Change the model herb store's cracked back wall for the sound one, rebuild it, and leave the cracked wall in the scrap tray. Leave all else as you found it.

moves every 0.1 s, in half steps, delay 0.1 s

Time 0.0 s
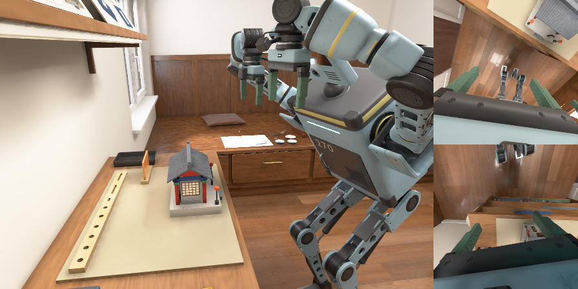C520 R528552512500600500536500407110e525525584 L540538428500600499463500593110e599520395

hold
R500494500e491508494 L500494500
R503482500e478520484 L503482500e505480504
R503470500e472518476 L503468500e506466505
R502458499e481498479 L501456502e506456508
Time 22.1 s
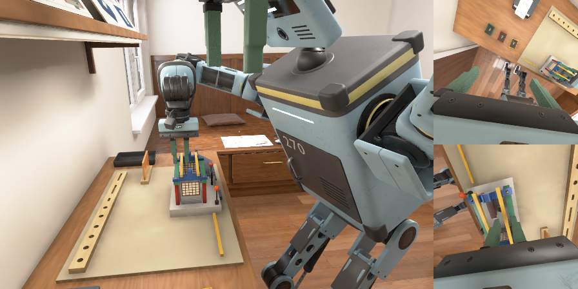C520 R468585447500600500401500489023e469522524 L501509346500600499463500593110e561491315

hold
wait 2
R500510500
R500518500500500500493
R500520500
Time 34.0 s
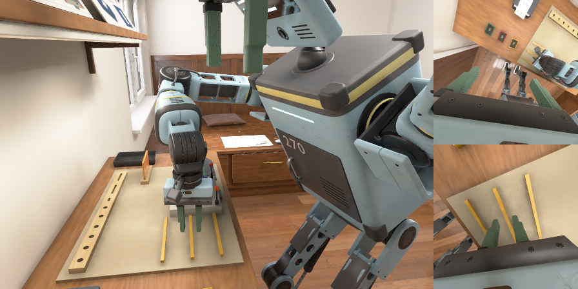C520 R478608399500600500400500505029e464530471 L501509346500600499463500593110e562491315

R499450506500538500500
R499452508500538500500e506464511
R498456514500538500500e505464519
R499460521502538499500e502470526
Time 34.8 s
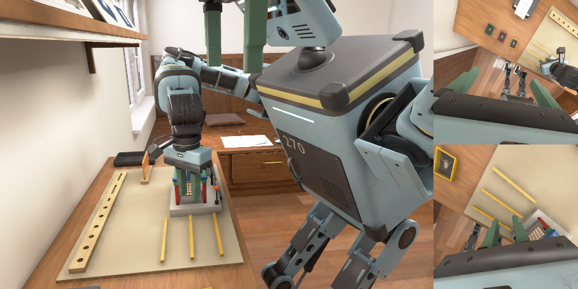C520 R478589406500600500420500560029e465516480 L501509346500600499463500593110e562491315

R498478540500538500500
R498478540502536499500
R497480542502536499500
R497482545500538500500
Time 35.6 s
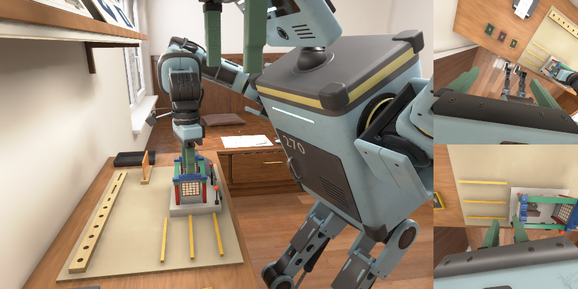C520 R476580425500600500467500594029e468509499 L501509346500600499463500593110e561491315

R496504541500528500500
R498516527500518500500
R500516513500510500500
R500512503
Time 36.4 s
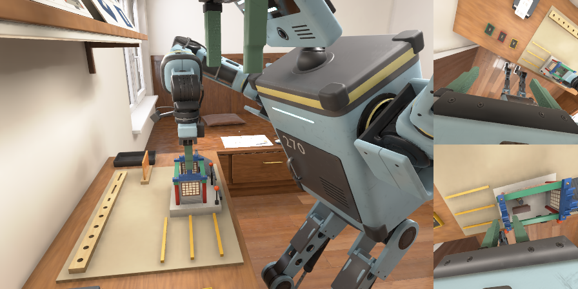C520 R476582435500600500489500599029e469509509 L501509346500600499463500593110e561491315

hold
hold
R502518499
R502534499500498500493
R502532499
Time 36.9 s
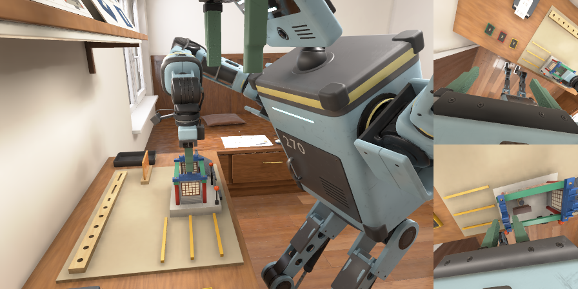C520 R476584434500600500489500599029e469510508 L501509346500600499463500593110e561491315

R500520500500500500500
R500510500
hold
R500500500
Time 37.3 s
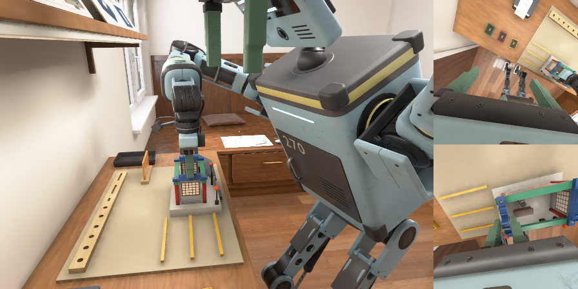C520 R476589434500600500489500599022e467512507 L501509346500600499463500593110e561491315

R500500500500500500478
hold
hold
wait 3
R498482501
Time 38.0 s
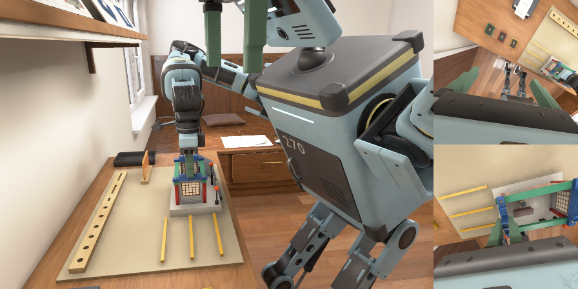C520 R476589434500600500489500599013e467512507 L501509346500600499463500593110e561491315

R490464500
R463460501
R434468503e504496512
R412486504e499504506
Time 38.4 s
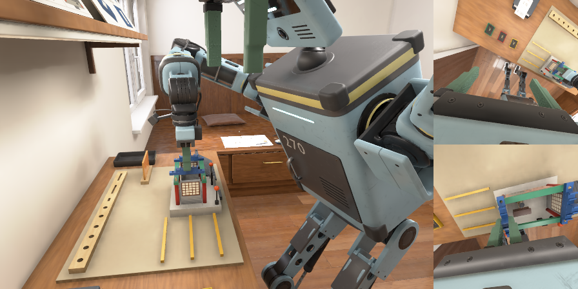C520 R472583434500600500489500599013e468510509 L502509346500600499463500593110e561491315

R405508505
R408530505
R415548504
R434568503
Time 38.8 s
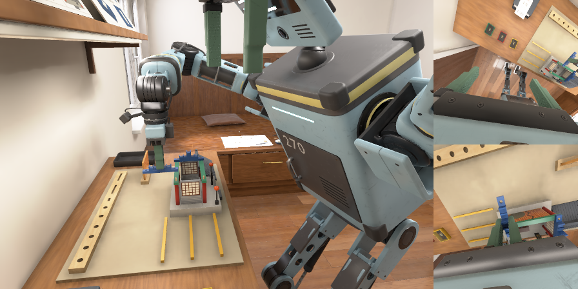C520 R453584435501600500489500599013e467514509 L501509346500600499463500593110e562491315

R454584502
R473592501e487540483
R489590499
R497572500
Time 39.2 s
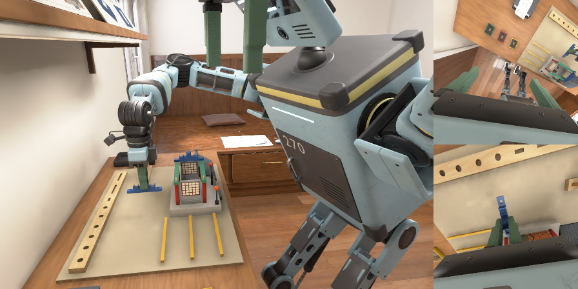C520 R441601436501600500489500599013e464523505 L501509346500600499463500593110e561491315

R500552500
R500532500
R500518500
R500510500
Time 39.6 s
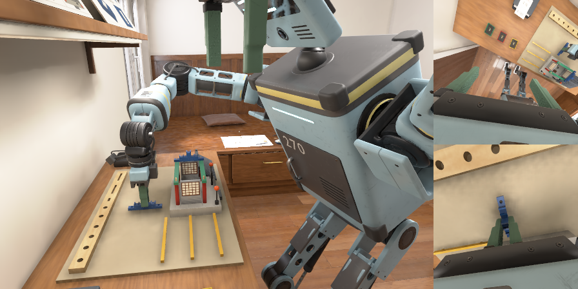C520 R441614436500600500489500599013e462530503 L501509346500600499463500593110e561491315

R500506500
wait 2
R502502499
hold
R500504500
hold
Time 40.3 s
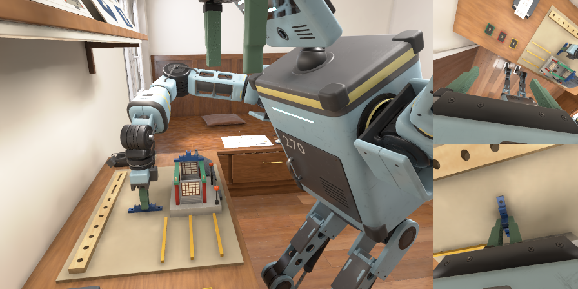C520 R441615436500600500489500599013e462530503 L502509346500600499463500593110e561491315

hold
R501504502500500500516
hold
hold
hold
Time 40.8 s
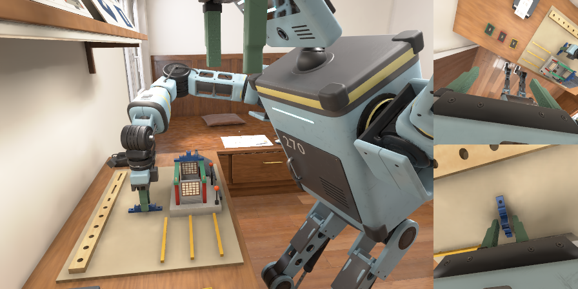C520 R441616436500600500489500599029e462531503 L501509346500600499463500593110e561491315

hold
hold
R499480498
R501460502
R511440511
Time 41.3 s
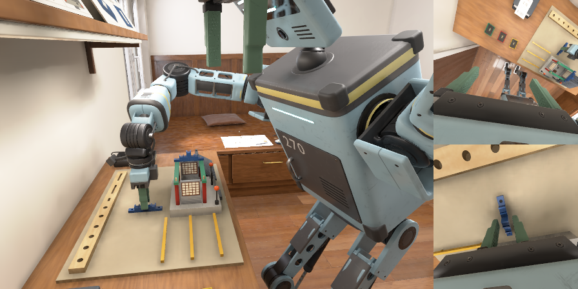C520 R441613436500600500489500599029e462530504 L501509346500600499463500593110e561491315

R521428524
R535426539e522454551
R547430552
R553438560
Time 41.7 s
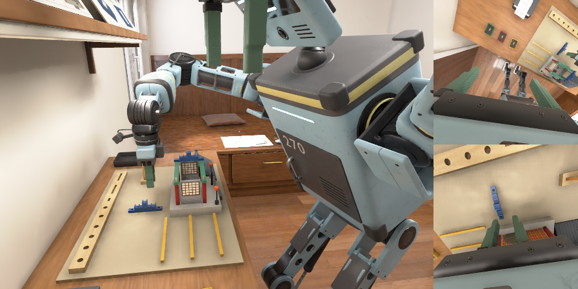C520 R447597442500600500489500599029e465522512 L501509346500600499463500593110e562491315

R556444563
R560450565
R562456568
R562462568e542516574
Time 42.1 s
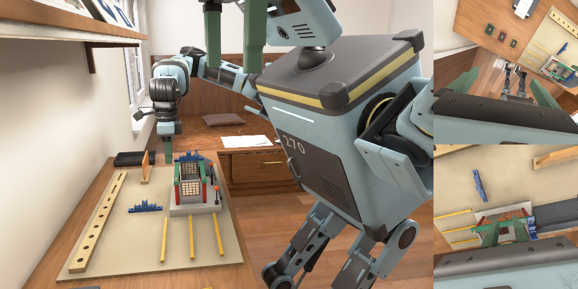C520 R460585457499600500489500599029e473517529 L501509346500600499463500593110e562491315

R557470565
R543488550
R530504532
R515512516e507522515
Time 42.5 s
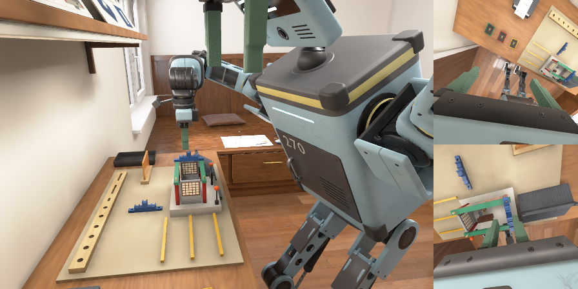C520 R470580468499600500489500599029e482520544 L501509346500600499463500593110e561491315

R504510505e498520504
R499508498e496508498
Re497504500
R500502500
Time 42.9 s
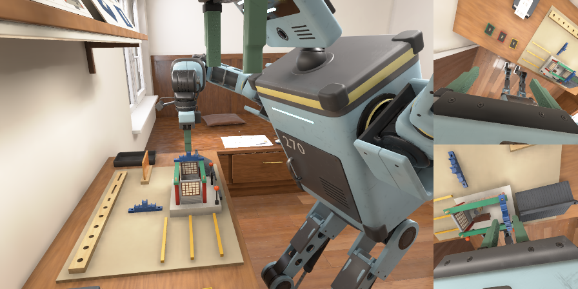C520 R472582470500600500489500599029e483524546 L501509346500600499463500593110e561491315

hold
hold
hold
R501518502
R504534502500500500493
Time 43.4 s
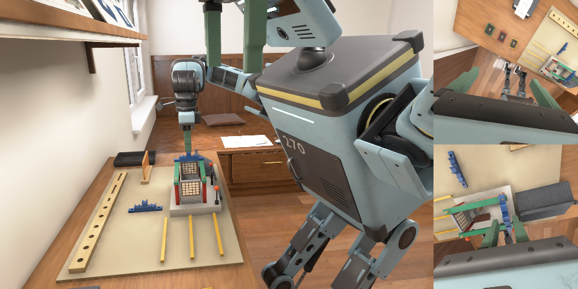C520 R472583470500600500489500599029e482524546 L501509346500600499463500593110e561491315

R501532502
R501520502
R501510502
hold
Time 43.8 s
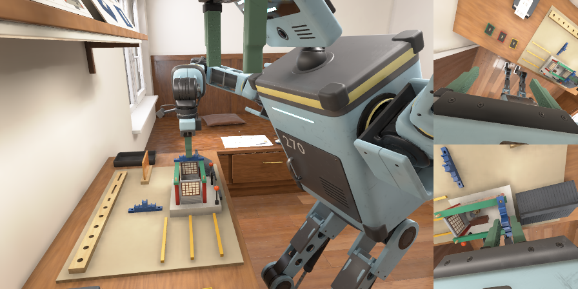C520 R472589471500600500489500599022e482527546 L501509346500600499463500593110e561491315

hold
R499500498500500500478
hold
hold
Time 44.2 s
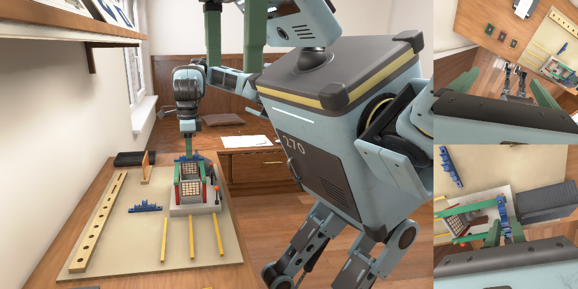C520 R472589471500600500489500599017e482527546 L501509346500600499463500593110e561491315

hold
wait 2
R500480500
R493462498
R466462491
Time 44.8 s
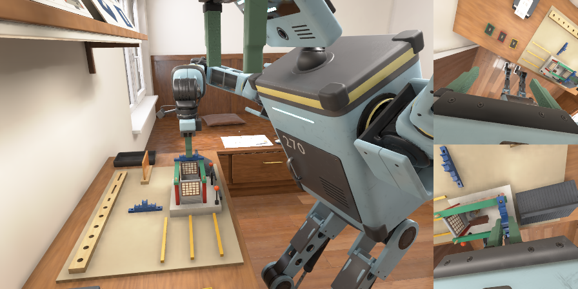C520 R472588470500600500489500599013e482526546 L501509346500600499463500593110e561491315

R434470483e484478472
R415488477
R407506473
R411530475
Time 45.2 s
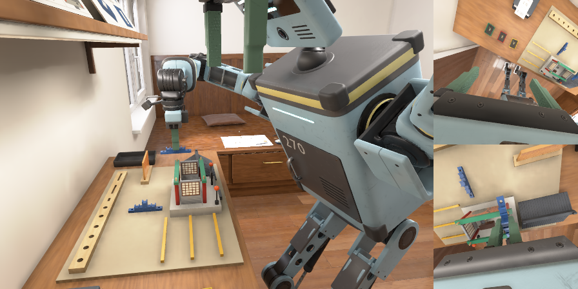C520 R460581467501600500489500599013e479523541 L501509346500600499463500593110e561491315

R420548478
R437568483e474516462
R456584488
R475594494
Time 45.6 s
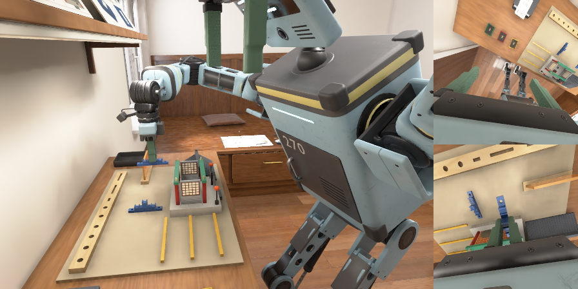C520 R444589462501600500489500599013e472525532 L501509346500600499463501593110e561491315

R489594496
R496576498
R500554500
R501532502
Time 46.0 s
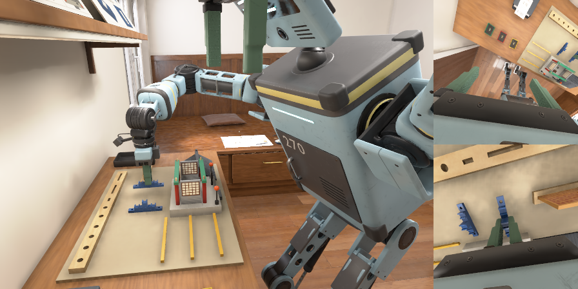C520 R438610461500600500489500599013e469533528 L501509346500600499463500593110e561491315

R503520500
R500510500
R500506500
hold
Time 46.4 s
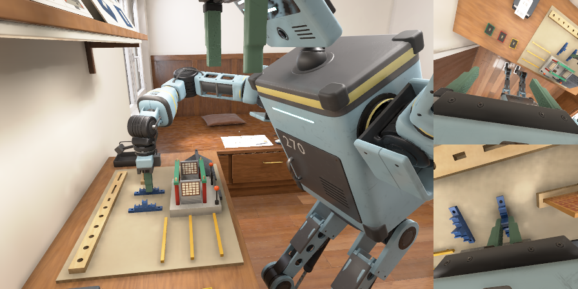C520 R438615461500600500489500599013e468536527 L501509346500600499463500593110e561491315

hold
R502502499500500500516
hold
hold
hold
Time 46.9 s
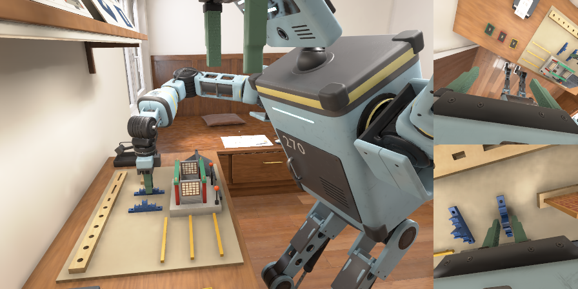C520 R439615461500600500489500599029e468536527 L501509346500600499463500593110e561491315

hold
hold
R500482500
R500464500500498500500
R500458500500488500500e505478506
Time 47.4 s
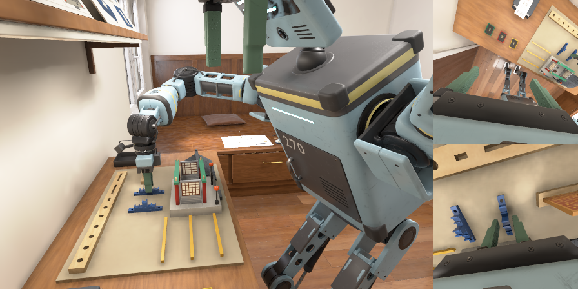C520 R439613461500600500489500599029e468535527 L501509346500600499463500593110e561491315

R502462499500476500500e503478500
R508464497500470500500
R511464494500466500500
R514466492502464499500
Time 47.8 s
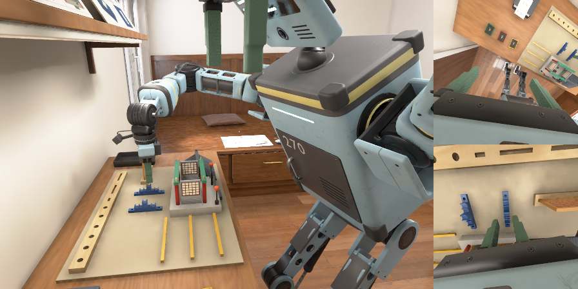C520 R439605461500600500474500596029e469531528 L501509346500600499463500593110e562491315

R517470492502464499500
R517472492500462500500
R516474491500464500500
R519476488500464500500
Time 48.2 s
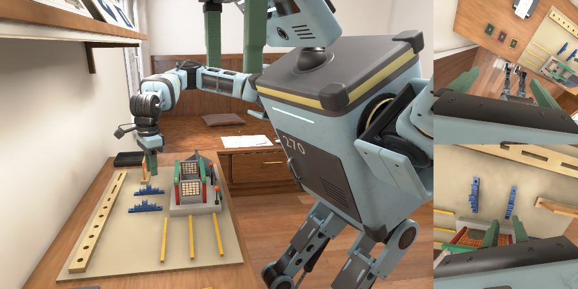C520 R443597459500600500445499583029e470529529 L501509346500600499463500593110e561491315

R521478489500464500500
R520478490499464498500e503486500
R521480489499464498500
R521482489500464500500
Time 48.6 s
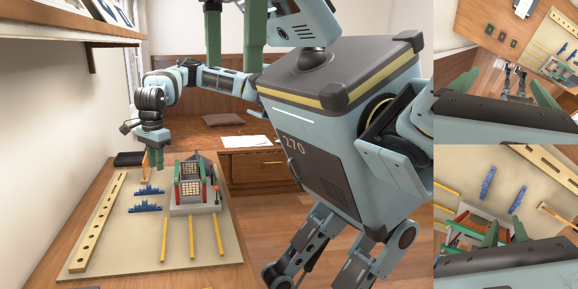C520 R447593457500600500426500567029e470526529 L501509346500600499463500593110e561491315

R523482487500464500500
R523484487500464500500
R525484486500464500500
R526486485500464500500
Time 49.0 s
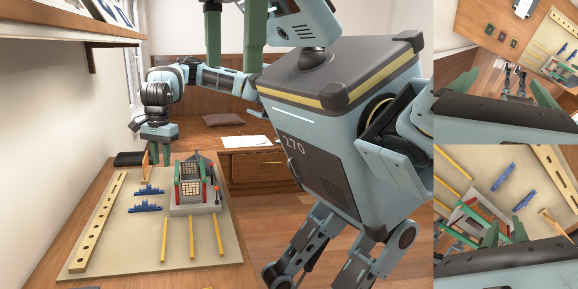C520 R453589453500600500409500541029e470525528 L501509346500600499463500593110e561491315

R526488485502464499500
R529490485502464499500e497490490
R531492484500464500500e498488491
R532500483500466500500
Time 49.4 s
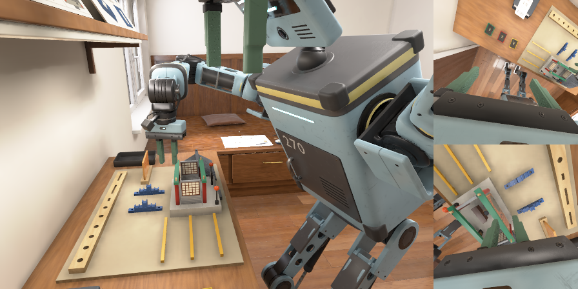C520 R459586450500600501401500514029e470523526 L501509346500600499463500593110e561491315

R532510483500466500500
R521518489499474498500
R509522496499482498500
R502518499500490500500
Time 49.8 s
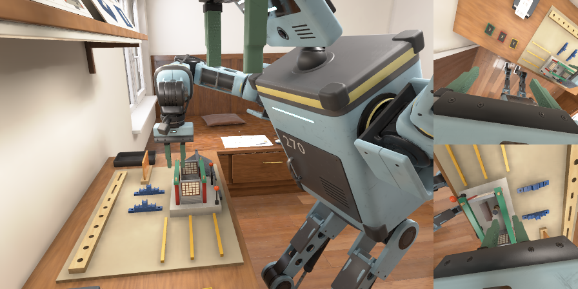C520 R465589447500600500400500492029e469523523 L501509346500600499463500593110e561491315

R502512499
R500506500
R500504500
hold
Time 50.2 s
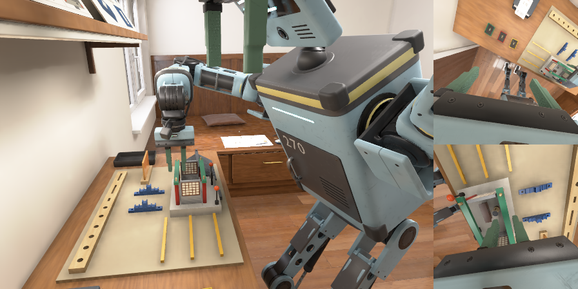C520 R465591447500600500401500488029e468525523 L501509346500600499463500593110e561491315

hold
hold
R497508500
R496516501500502500493
R498518501
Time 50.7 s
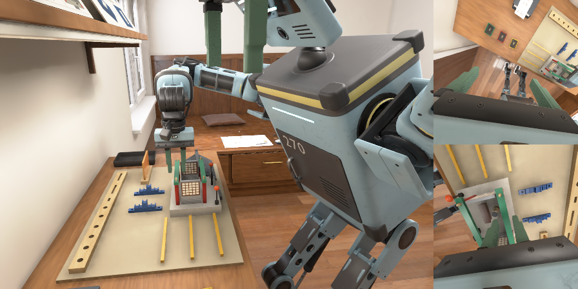C520 R465592447500600500401500489029e468525523 L501509346500600499463500593110e562491315

R500516500
R500510500
hold
hold
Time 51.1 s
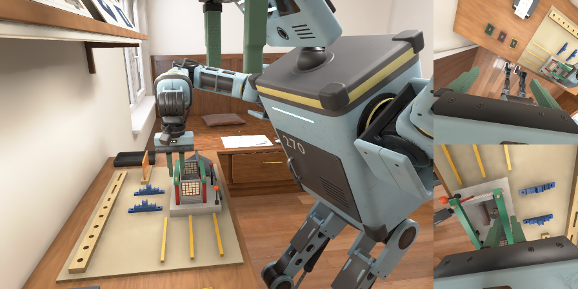C520 R464595447500600500401500489022e467527522 L501509346500600499463500593110e562491315

R500500500500500500478
hold
hold
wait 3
R500480500
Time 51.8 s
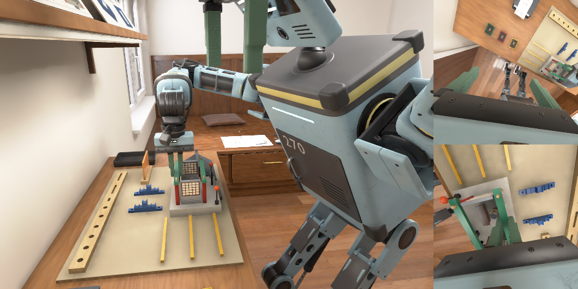C520 R464595447500600500401500489013e467527522 L501509346500600499463500593110e562491315

R498460497
R492450483e502468486
R487454467e494472466
R475480438e483486442
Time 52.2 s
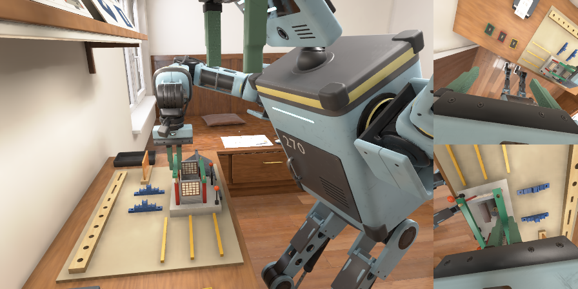C520 R464588446500600500401500490013e468523521 L501509346500600499463501593110e561491315

R466508413e476496413
R463526405e476512403
R463536405e481522406
R463544410e487526407
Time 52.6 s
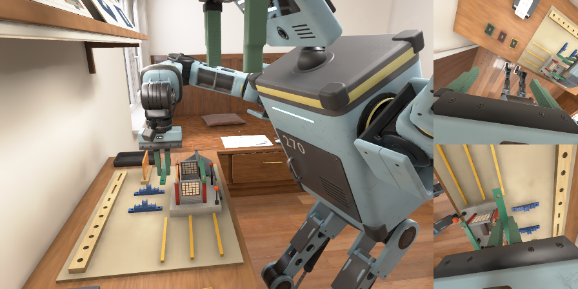C520 R457588429500600501401501489013e464522504 L501509346500600499463501593110e561491315

R464550414
R466558416
R466566420
R470570428
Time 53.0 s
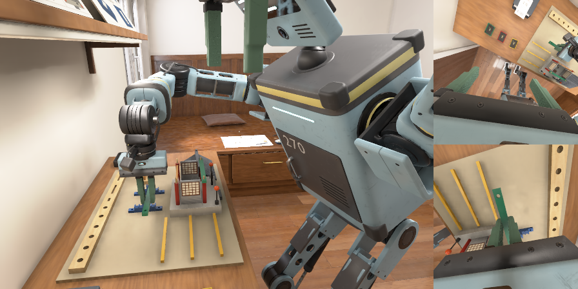C520 R450598409501600501401501489013e462530483 L501509346500600499463501593110e562491315

R475574438
R482566461
R490554480
R495536494
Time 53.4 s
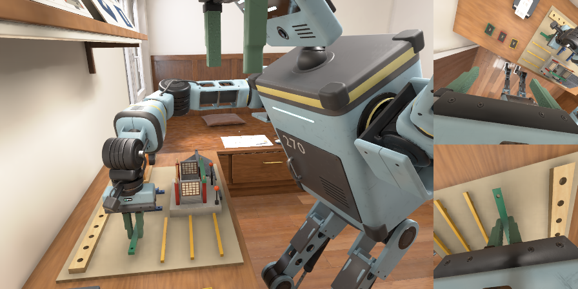C520 R444613396501600501401501490013e464541468 L501509346500600499463500593110e562491315

R500522500
R500510500
R500506500
hold
